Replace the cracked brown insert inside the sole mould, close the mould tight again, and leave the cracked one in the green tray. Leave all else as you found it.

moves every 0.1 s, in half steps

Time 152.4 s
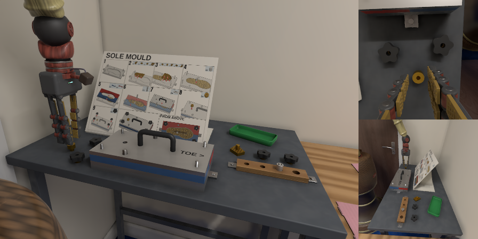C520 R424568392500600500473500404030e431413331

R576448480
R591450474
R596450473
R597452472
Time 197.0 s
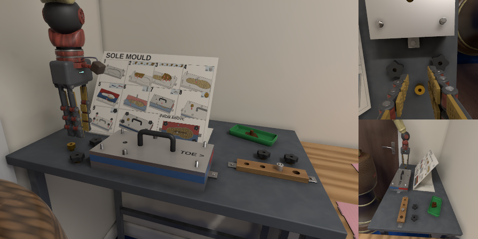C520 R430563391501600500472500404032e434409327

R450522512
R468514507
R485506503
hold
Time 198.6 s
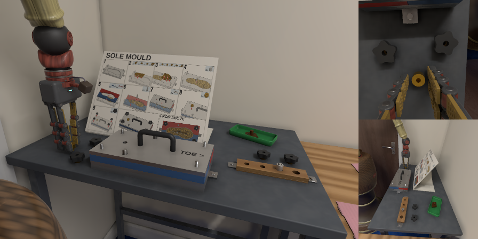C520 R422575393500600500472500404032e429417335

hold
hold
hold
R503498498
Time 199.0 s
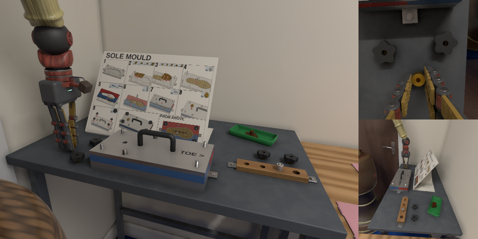C520 R422575393500600500472500404021e429417335

hold
hold
R501498497500500500495
hold
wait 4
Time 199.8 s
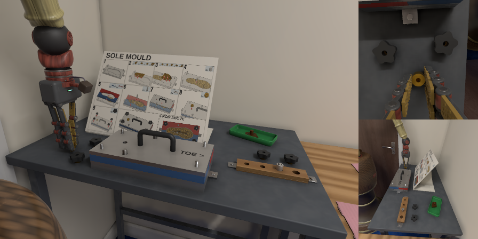C520 R422575393501600500472500404020e429417335

R509474496
R522452493
R551440487
R577444479
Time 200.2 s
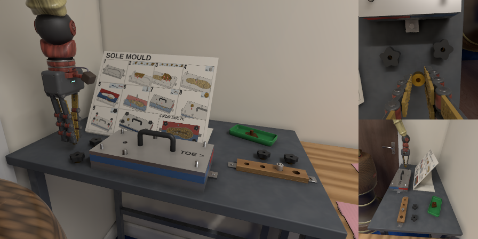C520 R427567392500600501472501404021e433412330

R592452476
R600460476
R601466474
R600470476
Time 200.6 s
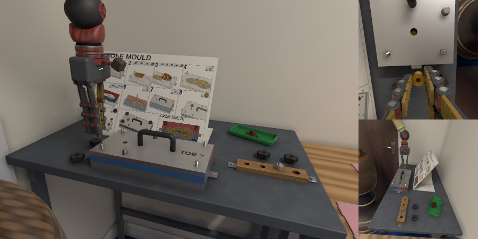C520 R445559387499600501472500404021e443406322

R589482478
R576496480
R549512486
R523518494
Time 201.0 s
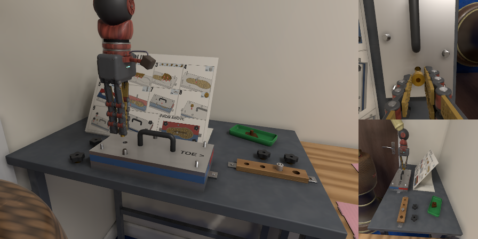C520 R463558383499600500472500404021e450405320

R506514498
hold
R501496497
hold
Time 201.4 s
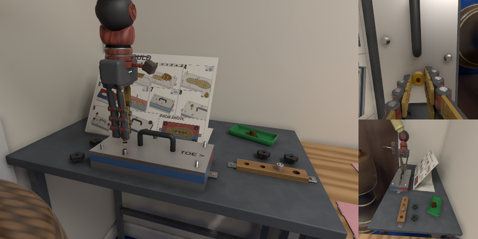C520 R464560383500600500472500404020e450406321

hold
hold
hold
R499498498
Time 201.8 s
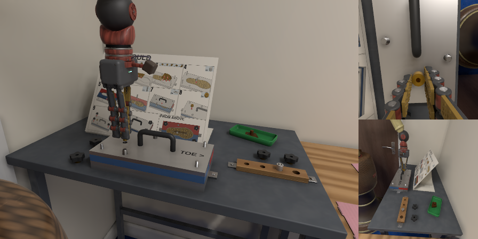C520 R464560383500600500472500404020e450406321

R499500498
R501504497
R501506497
R502504499
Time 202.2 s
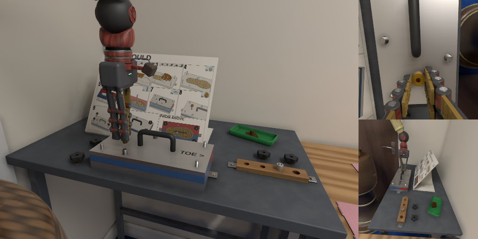C520 R463561383500600500472500404020e450407322

R502500499
R501500497
hold
hold
R502498499
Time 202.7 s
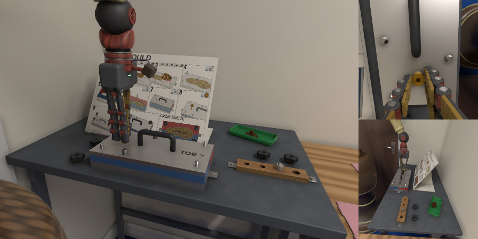C520 R463562383500600500472500404020e450407322

hold
R501498497
hold
R502498496
R503502498
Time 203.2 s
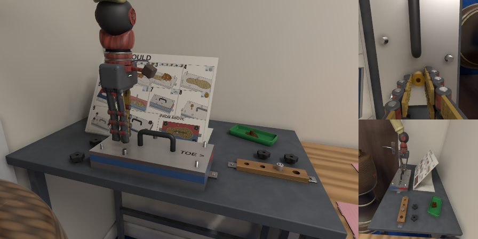C520 R463562383500600500472500404020e450407322

R502506499
R499508498
R501506497
R501500497
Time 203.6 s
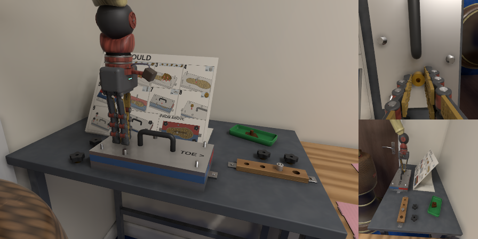C520 R463564383500600500472500404021e450408324

R501496497
hold
hold
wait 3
R502498499501500502511
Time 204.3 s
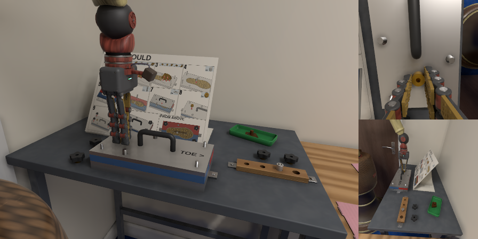C520 R463564383500600500472500404020e450408324

hold
R501496497
hold
hold
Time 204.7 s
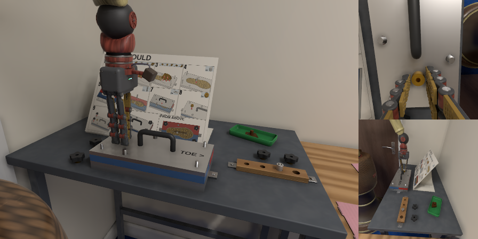C520 R463564383500600501472500404029e451408323

hold
hold
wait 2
R503478498
R502460496
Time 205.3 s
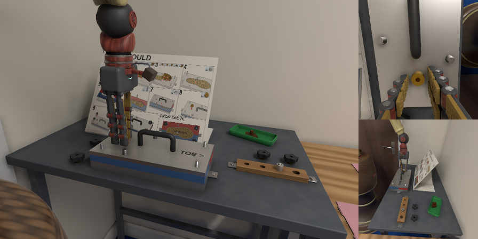C520 R463563383500600500472500404032e450407322

R501448497500498500500
R501448497498498501512
R499454498498498501500
R496464498500494500500
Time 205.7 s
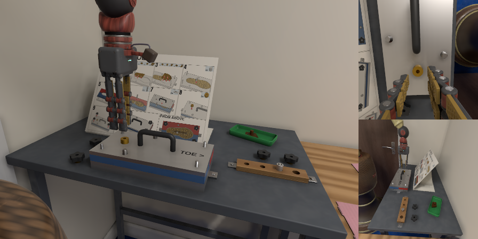C520 R463552383499600500473500404032e449402316

R477480494500482500500
R453498491500470500500
R431518487500462500500
R417532484500456500500
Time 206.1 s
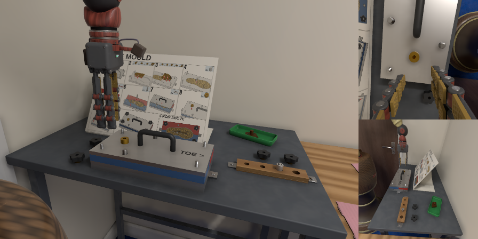C520 R454552382500600500493500400044e445401315

R411540483500454500500
R415542483501456502500
R435542486499462503500
R454544490499466503500
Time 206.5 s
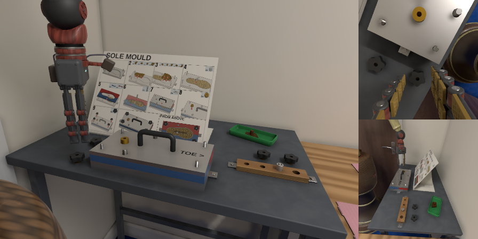C520 R437561379500600500525500403044e437405319

R476538493501476502500
R491528497501484502500
R498512497
hold
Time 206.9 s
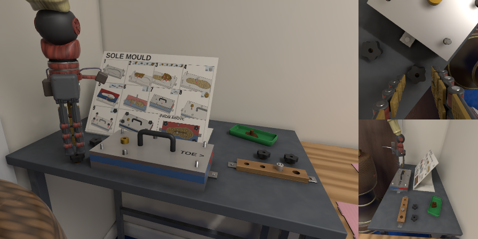C520 R433568378500600499538499407044e436408324

hold
hold
R500514500
R500530500
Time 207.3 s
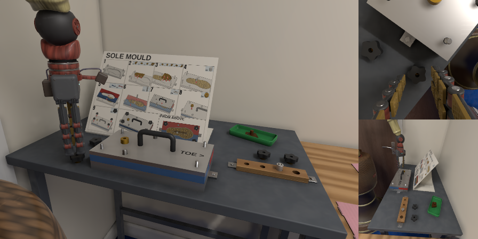C520 R433569378500600500537500407044e436409324

R500532500
R500522500503500501480
R501516497
R502512496
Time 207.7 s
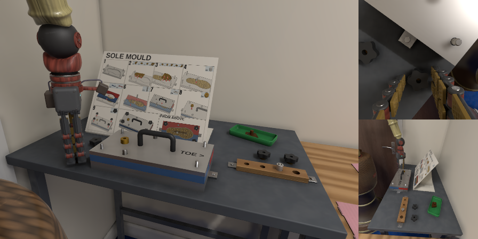C520 R433575378499600500537500407043e435413328

R502506496500500500500
hold
hold
hold
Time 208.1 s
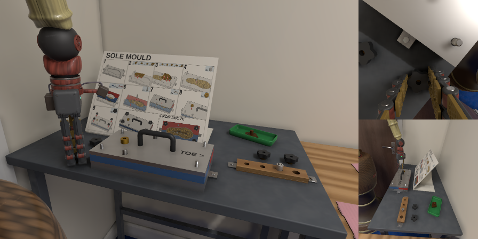C520 R433576378500600500537500407034e435413329

hold
R502484499500494500500
R502468499500486500500
R503448498500472500500
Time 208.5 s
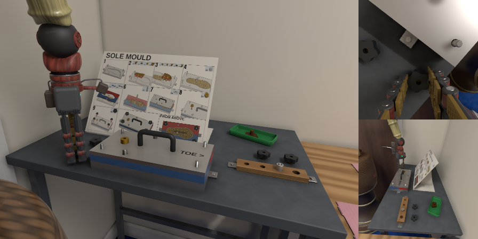C520 R433574378500600500542500409033e436412327

R508436494500458500500
R519432492500450500500
R530438491500446500500
R546456486499448498500
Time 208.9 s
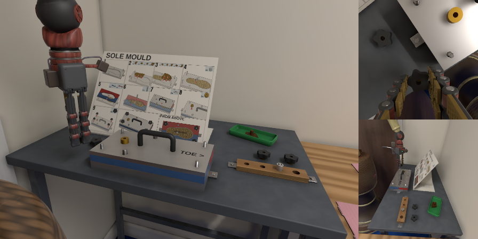C520 R436561377499600500571501429033e438404317

R559472484499450498500
R559488484499456498500
R553496485499462498500
R540502487499472498500
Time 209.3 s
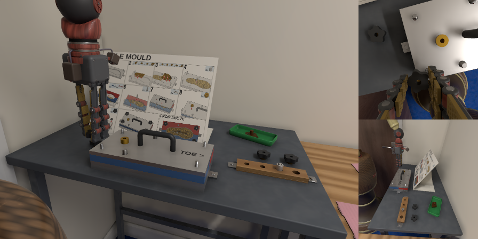C520 R448557374499600500590501457033e443402314

R526502492500480500500
R514500495
hold
hold
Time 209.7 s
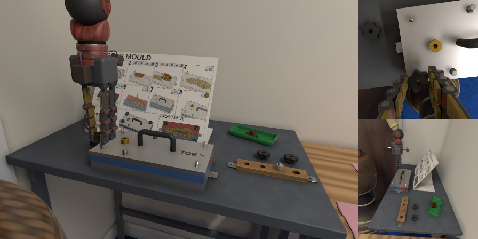C520 R452558374499600499594501465033e444402314

hold
R502498499502500499500
hold
R501502497
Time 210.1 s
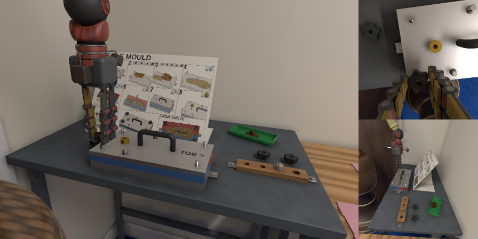C520 R452558374500600500594500465033e444402314

R501506497
R501508497
R502508499
R502508499
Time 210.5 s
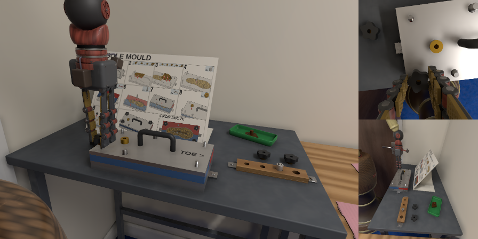C520 R451560374500600500594500465033e444403316

R502508496
R502508496
hold
hold
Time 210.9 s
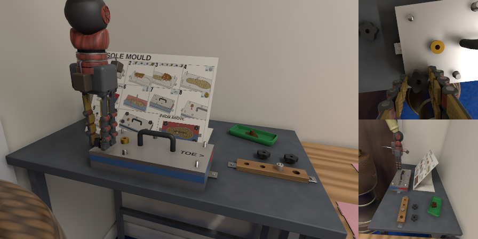C520 R451562374500600500594500465033e445404317

R503500498500546500500
R503500498500592500500
R503500498500610500500
R503500498500612500500
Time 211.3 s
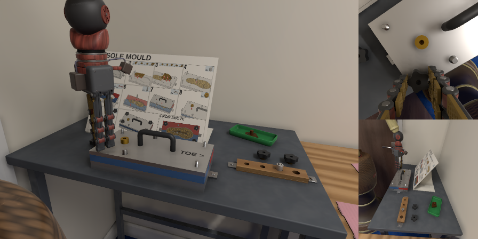C520 R451562374500600500563500422033e444404317

R503500498501612502500
R503500498501612502500
R503500498501612502500
R503500498501612502500
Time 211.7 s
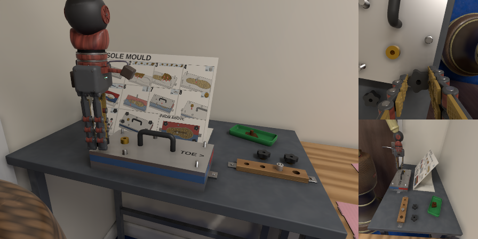C520 R451562374500600500485500401033e444404317

R502500496501612502500
R502500496500614500500
R502500496500614500500
R502500496501612502500
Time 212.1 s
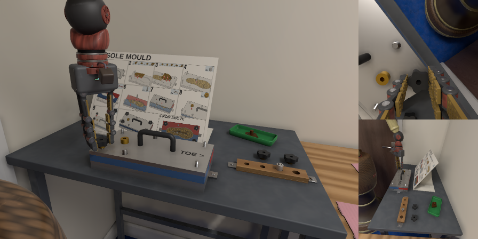C520 R452562374500600500423500436033e444404317

R502498496501612502500
R502498496500612500500
R502498496500612500500
R502498496501612502500
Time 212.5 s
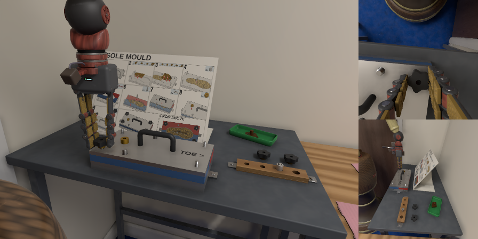C520 R452562374501600500403501524033e444404317

R502498496501610502500
R502498496501610502500
R501498497501612502500
R501498497501612502500
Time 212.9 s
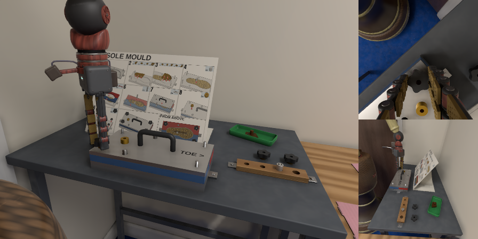C520 R452562374500600500452501588033e444404317

R501498497501610502500
R501498497501610502500
R501498497501610502500
R501498497501612502500
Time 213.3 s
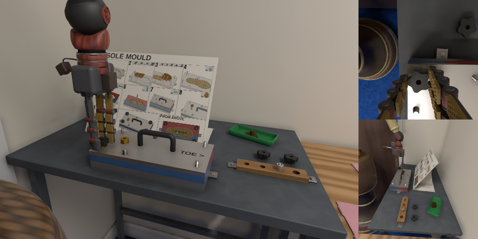C520 R452562374500600499522501597033e444404317

R501498497503612501500
R502498499503610501500
R502498499500610500500
R502498499500604500511
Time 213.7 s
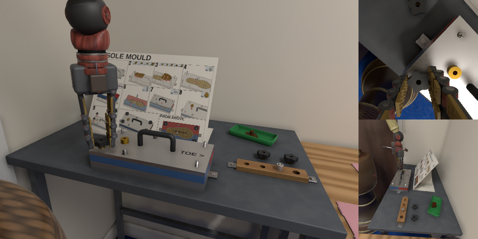C520 R451562374500600499592500540033e445404317

R502498499500568500500
R503496498500528500500
R503496498502508499500
hold
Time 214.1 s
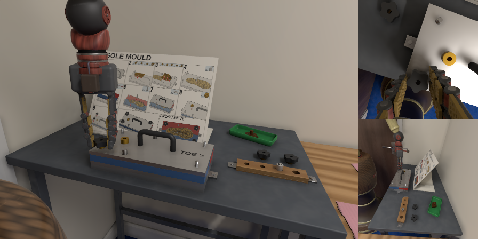C520 R452562374500600500600500509040e445404317

R501498497
hold
hold
hold
R501496497500454500500
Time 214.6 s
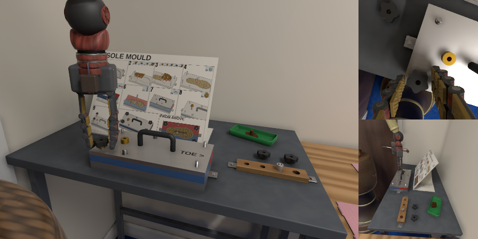C520 R452563374500600500600500509044e444404317

R501496497500410500500
R501496497500394500500
R501498497500392500500
R503498498500392500500
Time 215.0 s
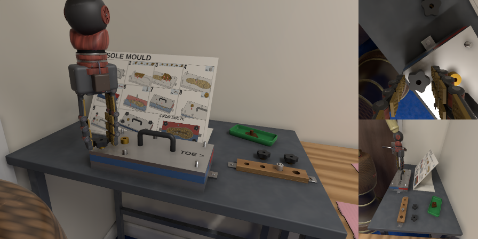C520 R451562374500600500568500573044e444404317

R503498498500392500500
R502496499500392500500
R501496497500392500500
R501496497499392498500
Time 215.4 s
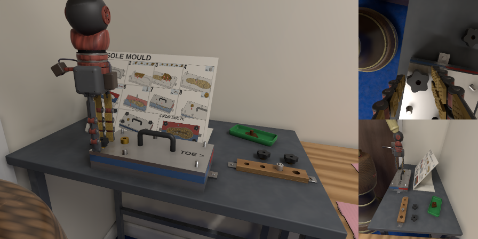C520 R452562374500600500494500600044e445404317

R502498496499392498500
R502498499500392500500
R503498498500392500500
R503496498500392500500
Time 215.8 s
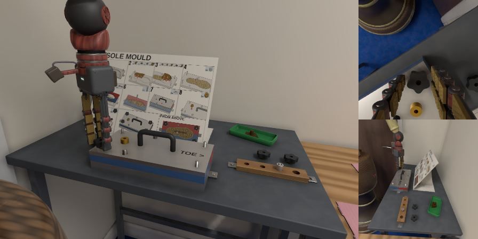C520 R452563374500600500430500572044e444404317

R501496497500392500500
R502496499500392500500
R502498499500392500500
R502498499500394500500
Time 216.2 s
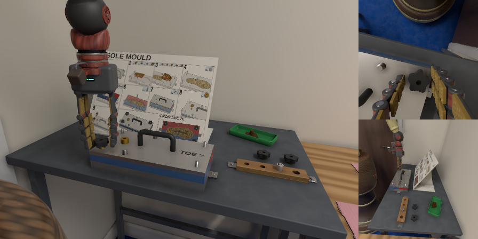C520 R452562374500600500400500499044e445404317

R501496497502394499500
R501496497502392499500
R501496497500392500500
R502498499500392500500
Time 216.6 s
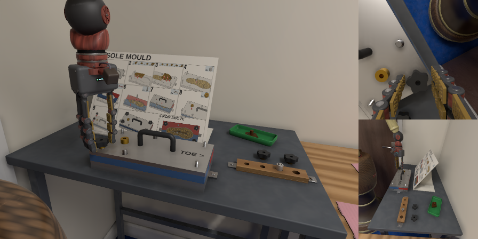C520 R452562373500600500431500427044e445404317

R502498499500392500500
R501498497502392499500
R501496497502392499500
R502496496500392500500
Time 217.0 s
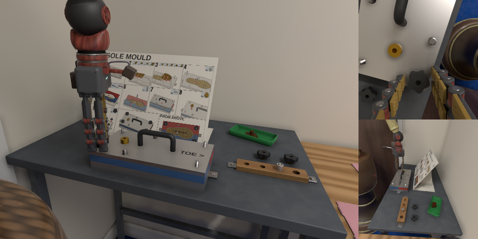C520 R452562374500600500515500401044e445404317

R502496499500392500479
R502498499500392500500
R501498497502400499500
R501498497502438499500
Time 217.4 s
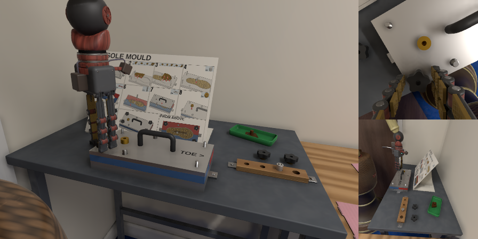C520 R452563374500600500581500441044e445404317

R501496497500478500500
R502496496500496500500
hold
hold
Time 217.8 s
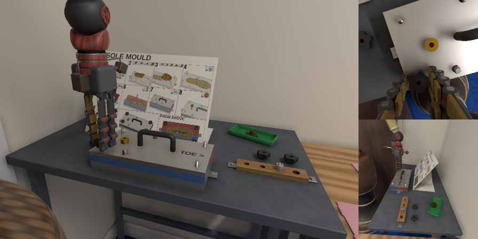C520 R451562374500600500586500450034e445404317

hold
R503498498500546500500
R503498498500594500500
R503498498500612500500
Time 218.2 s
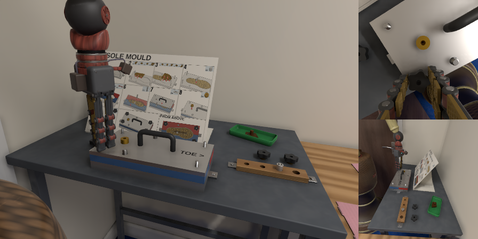C520 R451563374500600500565500424033e444404317

R502498496498612501500
R502498496501614502500
R502498496501614502500
R502498496501614502500
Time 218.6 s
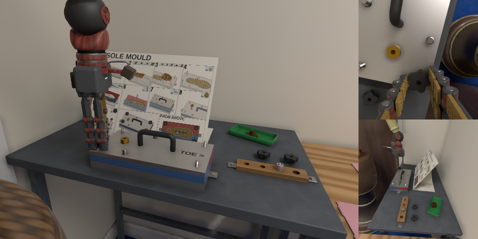C520 R452563374500600500488500401033e444404317

R502498496501614502500
R502498496501612502500
R502498496501612502500
R502498496500614500500
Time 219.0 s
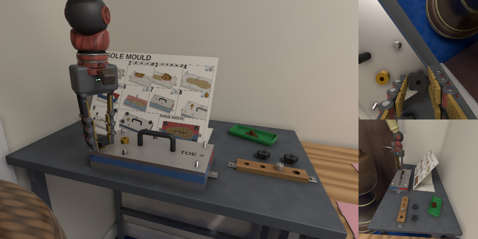C520 R452563374500600500418500442033e445404317

R502498496500614500500
R502498496501612502500
R502498496501612502500
R501498497501612502500
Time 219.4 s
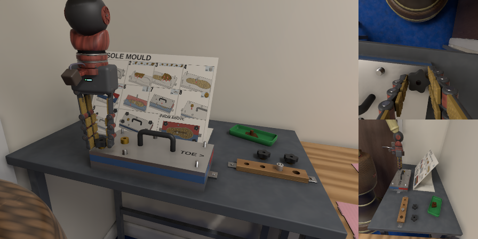C520 R452563374500600500403500523033e444404317

R501498497501610502500
R501498497501610502500
R501498497501612502500
R501498497501612502500
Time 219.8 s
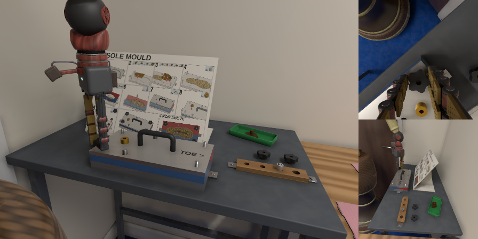C520 R452563374501600499451501587033e444404318

R502496499501612502500
R502496499501612502500
R503498498503612501500
R503498498503612501500
